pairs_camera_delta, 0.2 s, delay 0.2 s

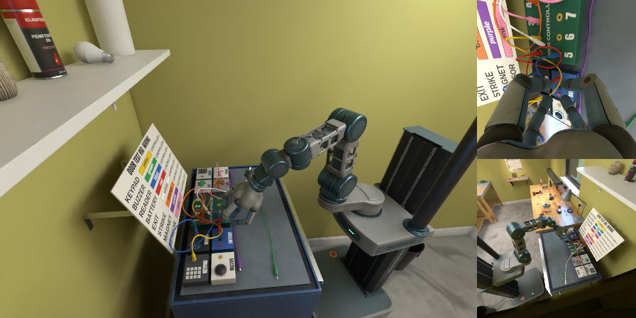R -30 203 770, -54 73 43, 65 68 -34, 28, tips 0 -24 157, 23 0 157, 0 24 157, -24 0 157. Base. Camera 1676, -1 -83 -55

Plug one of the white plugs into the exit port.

position x=-6 y=-56 z=-8 rotation rx=+0.5 ry=+1.8 rz=-2.8 grip=-12 thumb thumb_x=+0 thumb_y=+8 thumb_z=-3 index index_x=-11 index_y=+0 index_z=-4 middle middle_x=+0 middle_y=-13 middle_z=-4 ring ring_x=+12 ring_y=+0 ring_z=-4 | base forward=+0 left=+0 turn_left=+0.0
